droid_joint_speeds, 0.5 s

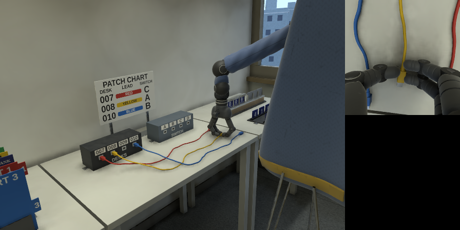R joints 90 56 -115 109 -67 -8 135, 663 -381 3, 0 0 -100, 99 11 0, 5, tips 0 -16 158, 15 11 160, -15 13 160. Torso joints 696. Base. Camera -127 712 565, 69 -65 -31, -69 -72 -5

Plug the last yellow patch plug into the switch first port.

[0.10, -0.13, 0.01, 0.04, -0.02, 0.08, -0.57, 1.00, 0.000, 0.000, 0.000, 0.000, 0.000, 0.000, 0.000, 0.000, 0.000, 0.004, 0.000, 0.000, 0.000]
